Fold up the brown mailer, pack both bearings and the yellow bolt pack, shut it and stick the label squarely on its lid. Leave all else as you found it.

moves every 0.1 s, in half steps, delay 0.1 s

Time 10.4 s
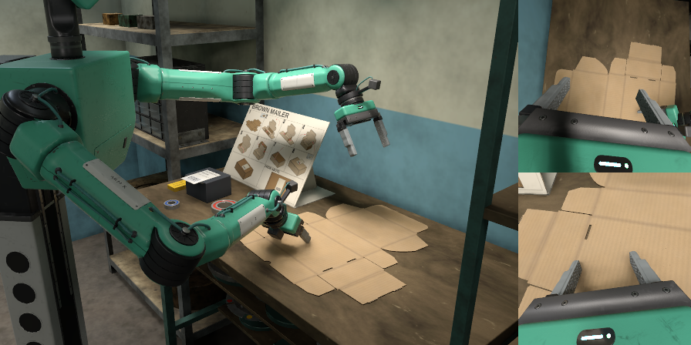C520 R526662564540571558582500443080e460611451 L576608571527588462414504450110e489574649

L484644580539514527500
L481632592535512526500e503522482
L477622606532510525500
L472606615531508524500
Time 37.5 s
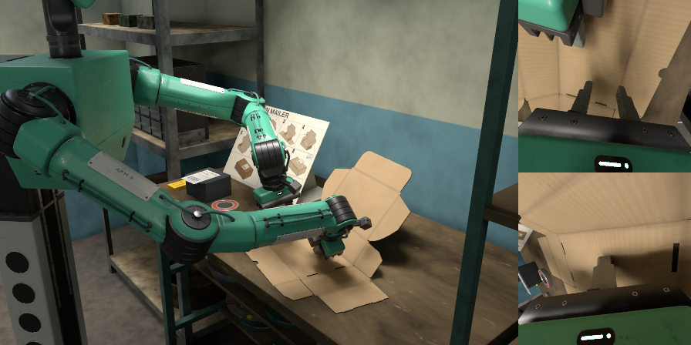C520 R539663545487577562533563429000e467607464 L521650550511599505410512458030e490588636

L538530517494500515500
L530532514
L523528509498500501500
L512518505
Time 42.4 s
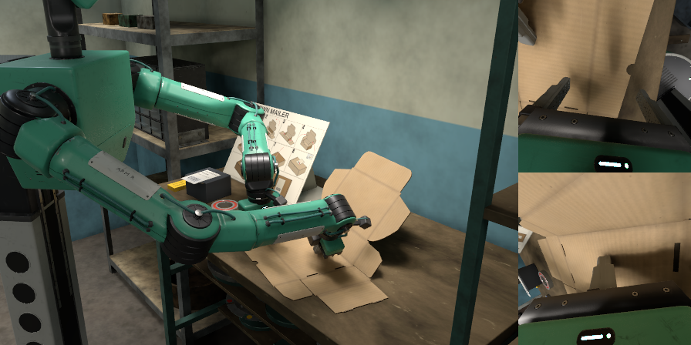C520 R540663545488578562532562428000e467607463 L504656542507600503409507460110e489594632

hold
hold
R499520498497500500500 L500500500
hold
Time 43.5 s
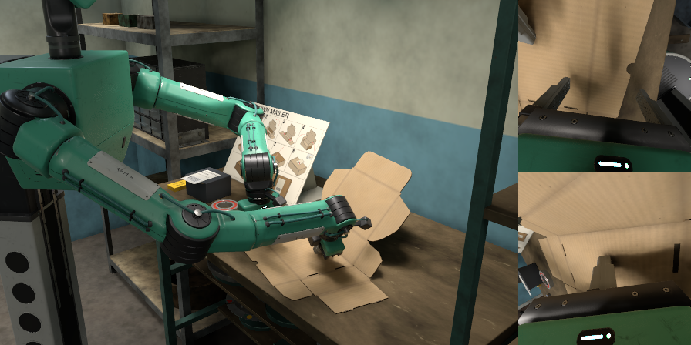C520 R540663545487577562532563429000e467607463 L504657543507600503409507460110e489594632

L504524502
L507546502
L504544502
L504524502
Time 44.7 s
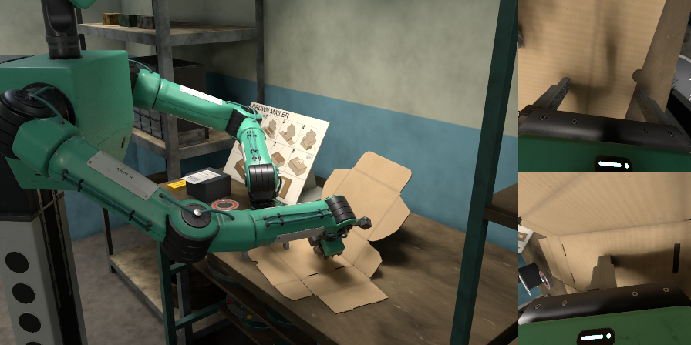C520 R540663545488577562532563429000e467607463 L506664544505600502409505460110e487597633

L516502507
L514502507
L515496508502498493500
L515488508505498490500
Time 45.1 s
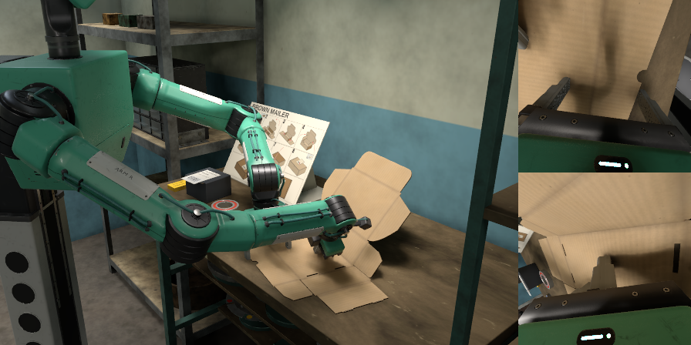C520 R540662545488577562532562429000e467607464 L507664544505600502409506460110e487597633

L512478505507500484500
L511466504509500477500
L514454504512498471500
L515450506513498468500e517462483
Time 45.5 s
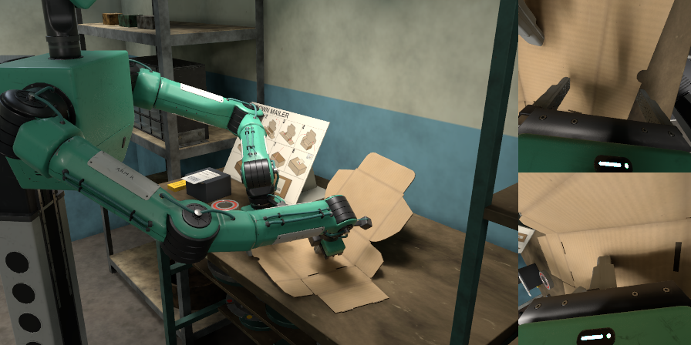C520 R540663545488577562532562429000e467607463 L508658545519598509410521461110e489593631

L514464504507498478500
hold
L500498500500500497500
L500498500
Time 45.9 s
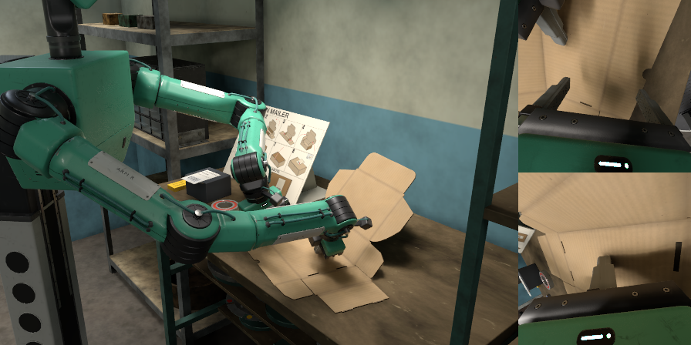C520 R540663545488577562532562429000e467607463 L510653545528595512413531461110e491590630

hold
L497500500500500503500
R495524497 L489508496498500510500
R495528497 L481518496493502516500
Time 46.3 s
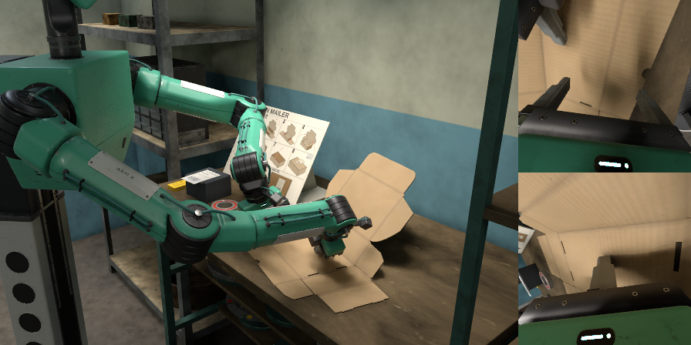C520 R540663545488577562532562429000e467607463 L509654545526596511412528461110e491590630

R495530497 L481528496491502521500
R495534497 L486534496491502521500
L493532498491502521500
L499526498491502521500
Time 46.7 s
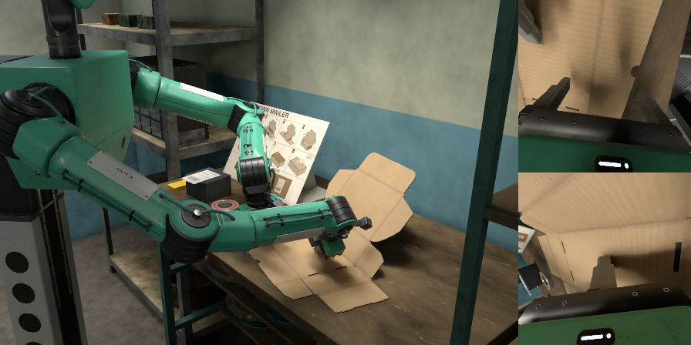C520 R540663545488577563532563429000e467607464 L506660544511599505409512461110e489595633

L503522500493502514500
L504520502
L505514503
L511504504
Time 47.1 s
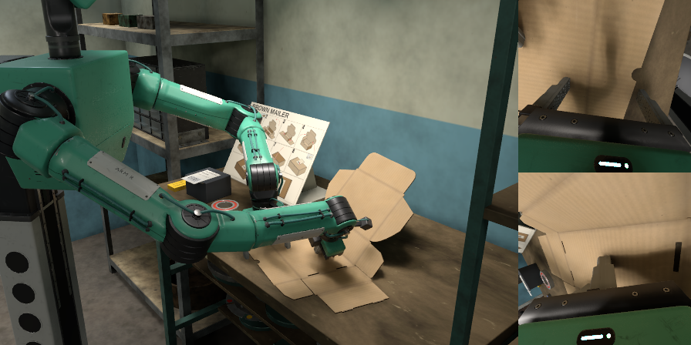C520 R540663545488577563532563429000e467607464 L506664544504600501408504462110e487597634

L516504507
L519502507
L515500506
L512498505502500496500
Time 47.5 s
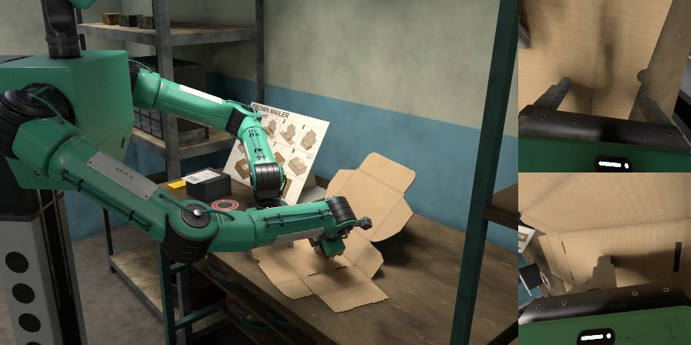C520 R540663545488577563532563429000e467607464 L508664545503600501408504462110e487597634

L512492505504498489500
L514484507507498481500
L514476504511500475500
L514470504512500471500
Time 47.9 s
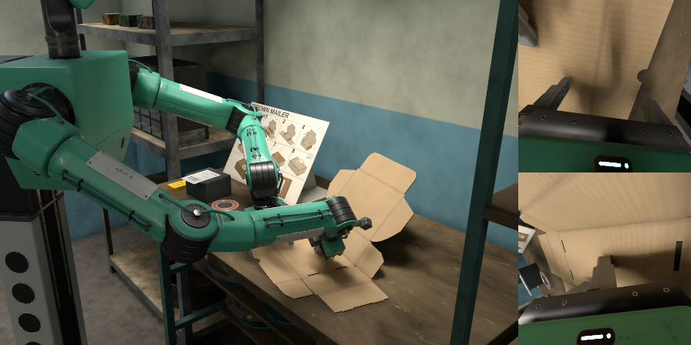C520 R540663545488577563532563429000e467607464 L509662546514599506408515463110e488595633

L513466502513498466500e514470483
L514462504513498463500
L517458504513500466500
L518460506512498471500
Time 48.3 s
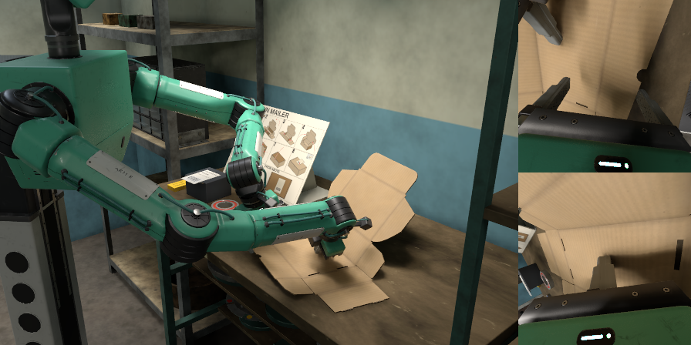C520 R540663545488577563532563429000e467607464 L510654546537592515415540465110e491589629

L507476502507498484500
L502490499502500493500
L500498500
hold
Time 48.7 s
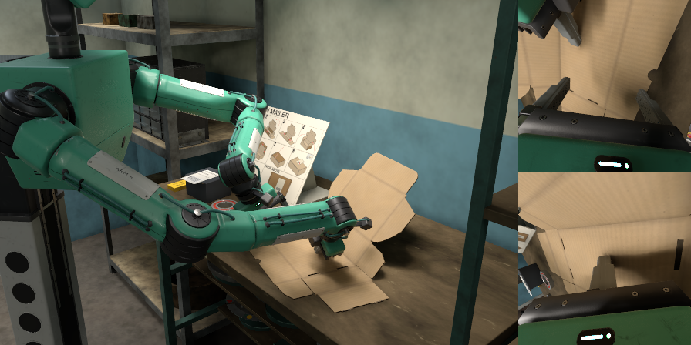C520 R540663545488577563532563429000e467607464 L511651546543588518419547466110e492587628

hold
hold
R495506497 L492498496502500496500
R496478498 L482494494504500492500
R506458500495506491500 L473490489504502489500
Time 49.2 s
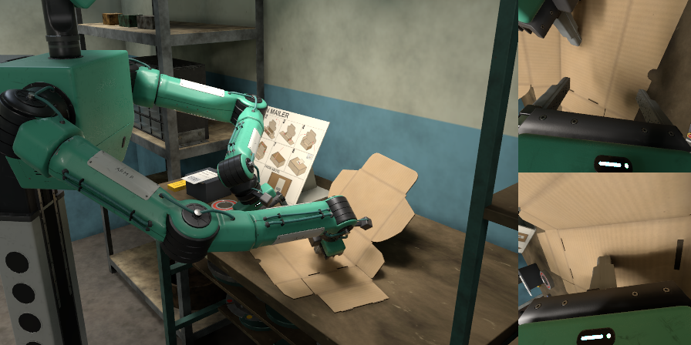C520 R540662545488577562532562429000e467607462 L510651546545587518419549466110e492588626

R518444503496512480500 L463488487504502489500
R534442506495514475500 L458490488504500489500
R552446509496514477500e518466503 L463498490505500490500
R567454514496512477500 L476514494505500490500
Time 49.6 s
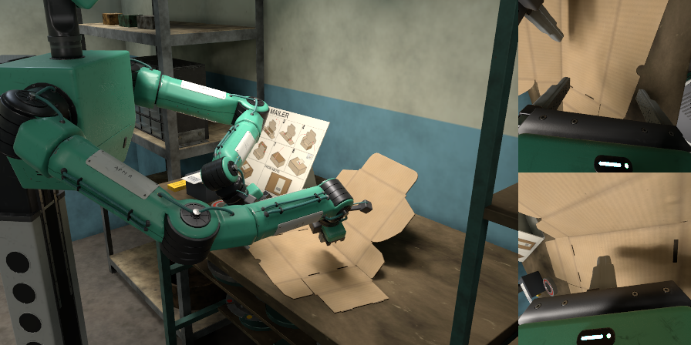C520 R546651545504580560533555424000e468601458 L503649543552583521424556468110e492589620

R574464516496512477500 L486524496505502490500
R567472514496514477500 L492522499504502489500
R556474510496514477500 L494516500504502489500e500504484
R539482506496514477500 L497508500e501498489
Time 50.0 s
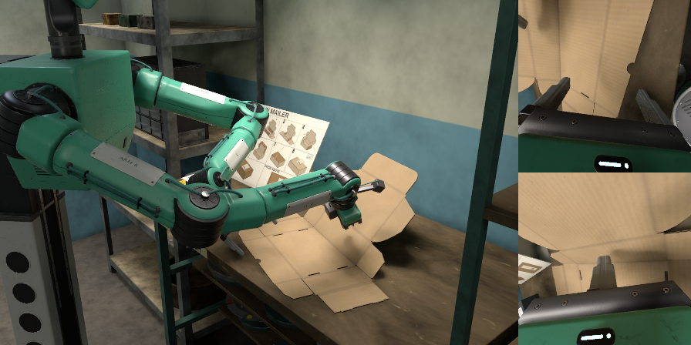C520 R563643549525579556534547419000e472596464 L500653542560577523428564472110e492591616

R526490506496514480500
R521500506498508488500
R518508509
R515514508
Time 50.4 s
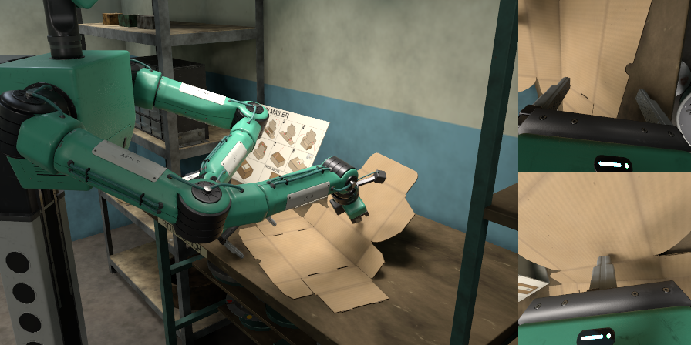C520 R568642550535577553533542416000e473596466 L500654542560577523429564472110e492591616

R515512508
R514512507 L497500500
R512512505500502497500
R510512505
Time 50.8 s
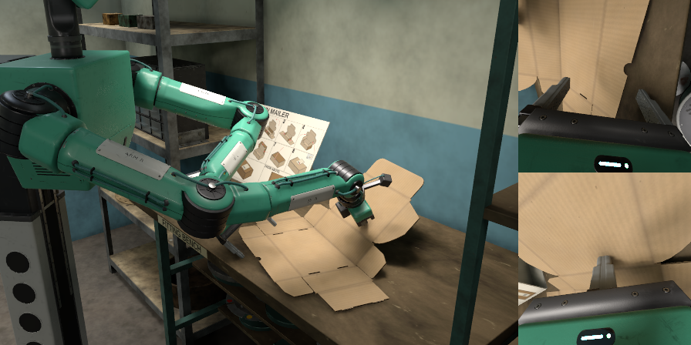C520 R572646552535577553533542416000e474597471 L500654542560577523429564472110e492591616

R507510502
R504506502
hold
hold
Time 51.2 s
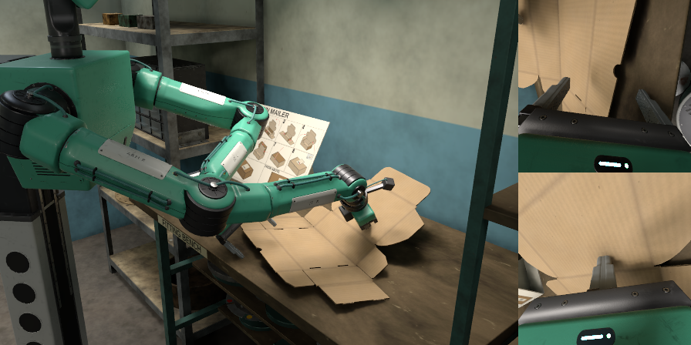C520 R573648552536577553533542416000e474597474 L500654542560577523429564472110e492591616

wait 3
R494498500 L497498500
hold
hold
L497500500
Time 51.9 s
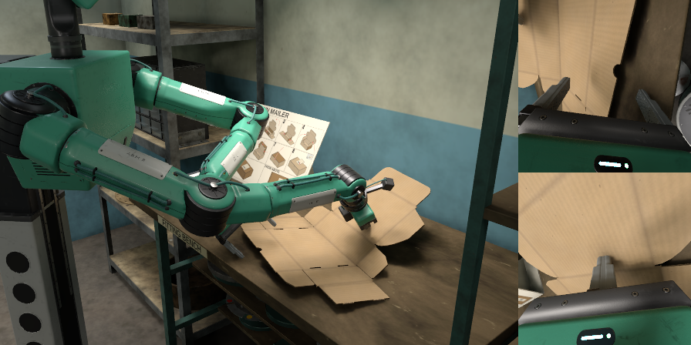C520 R573648552537577553533542416000e474597473 L500654542560577523429564472110e492591616

hold
L501498502
R497496500 L518498509
L537498516
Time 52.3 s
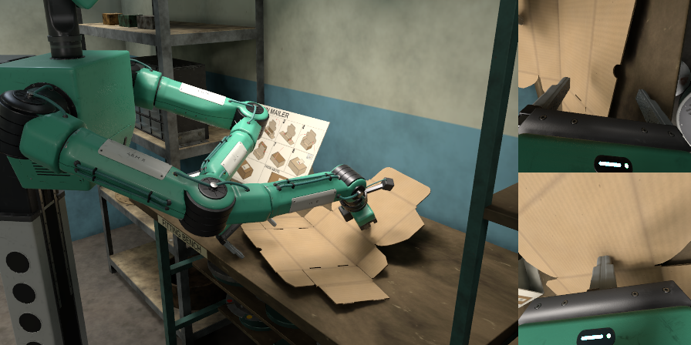C520 R573648552537577553533542416000e474597473 L503654543560577523429564472110e492591617

L547498521
L547498521
R492492499 L537498516
R483484496 L523498509
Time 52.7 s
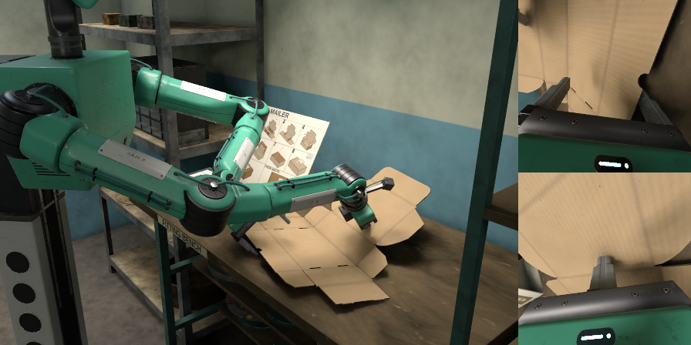C520 R572647552537577553533542416000e474597472 L512654547560577523429564472110e492588622

R474476491 L508498504
R467474486500498503500
R454490486502494512500e498496473
R443512488505488522500
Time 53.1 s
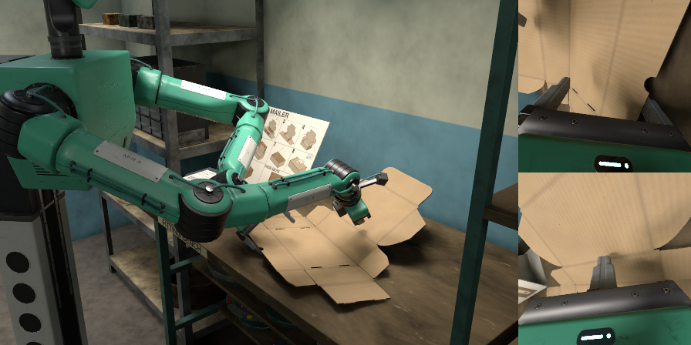C520 R566643550533578553533544416000e472596464 L513654547560577523429564472110e492588623

R426530484505486527500
R413538484506486529500
R415538483505486527500
R423538487505484527500
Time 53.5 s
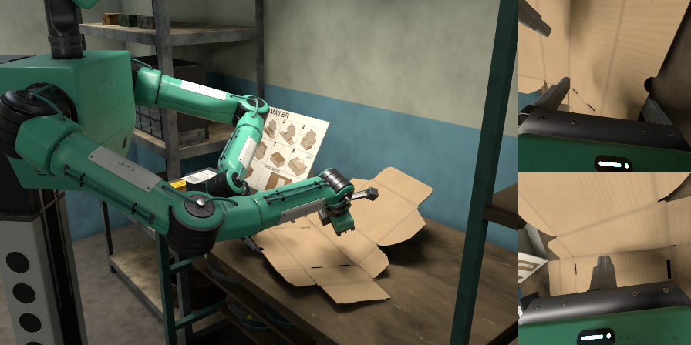C520 R549651546511580559532553422000e468602458 L513654547560577523429564472110e492588623

R441532489506484529500
R458526494505486527500
R476524497503492516500
R489526499
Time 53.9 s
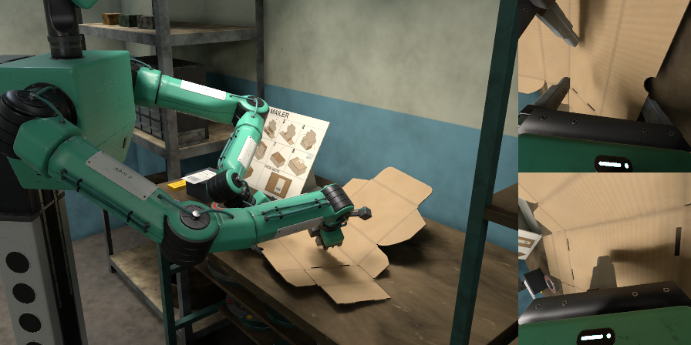C520 R540658545491578562529561427000e466606459 L513654547560577523429564472110e492588623

R497522500e504502515
R497518500
R499520498
R499524498498500501500
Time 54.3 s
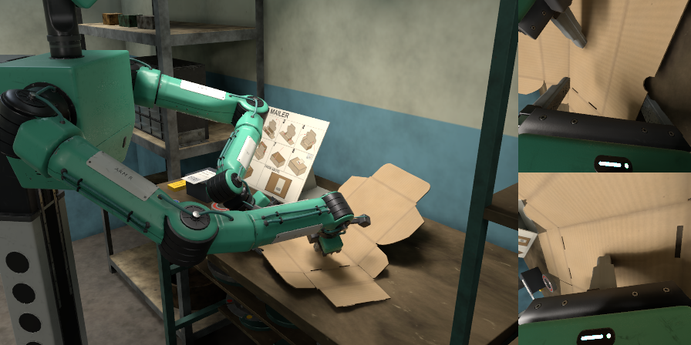C520 R540661545491578562529562427000e466607460 L513654547560577523429564472110e492588623

R499524498
R499526498
R499522498
hold
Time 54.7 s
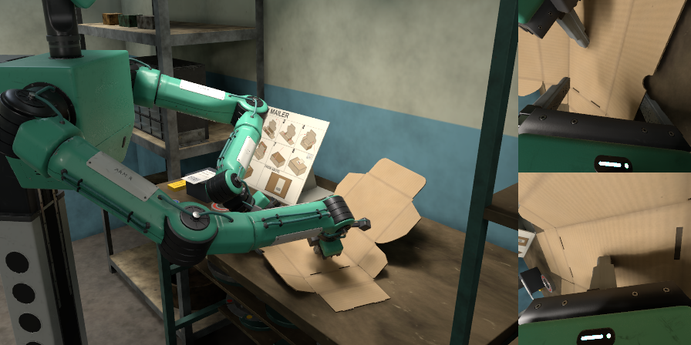C520 R540663545490577563529563427000e466607462 L512654547560576523429565472110e492588623

hold
L504490502498500510500
L505482503493502519500
L510476505491502523500
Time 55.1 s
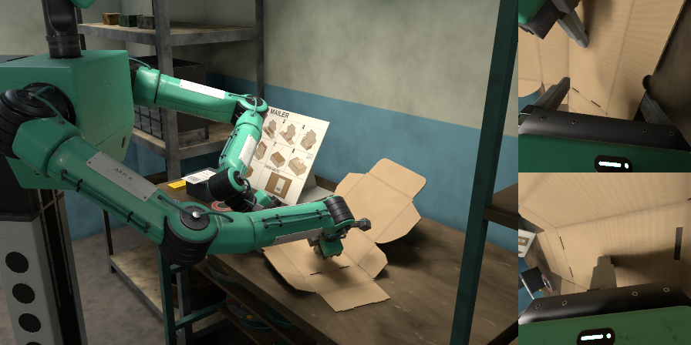C520 R540663545490577563528563428000e466607462 L513652548555581521425559471110e492587626

L514474507491500526490
L519478507489500527500e500478534
L523482509489500530467
L526488509489500533500
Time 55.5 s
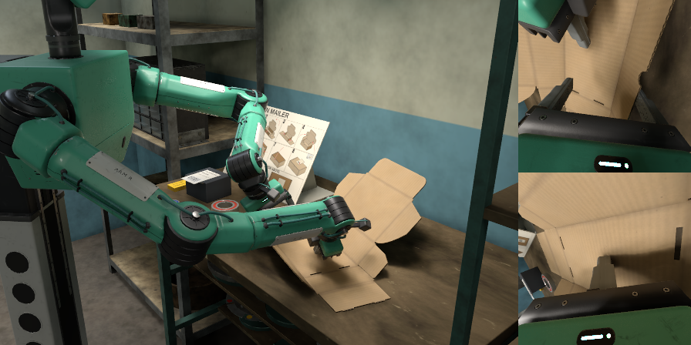C520 R540663545490577563528563428000e466607462 L517648549537592514414540468080e492583632

L527496511487500534460
L532506513486500533500
L536516514488498529480
L540526516491500523500
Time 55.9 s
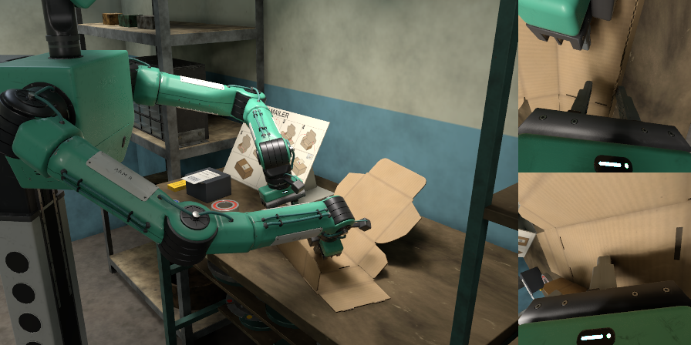C520 R540663545490577563528563428000e466607462 L523649551514599505408515465030e491584637

L539532515494500515500
L532536513498500507500
L525534511
L516526507
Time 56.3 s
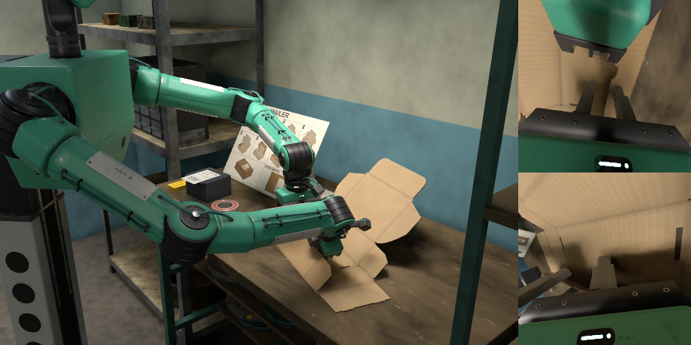C520 R540662545489577563529563428000e466607463 L529654554506600502407506465032e490587637

L511522507
L496506501
L481488496
L460478487
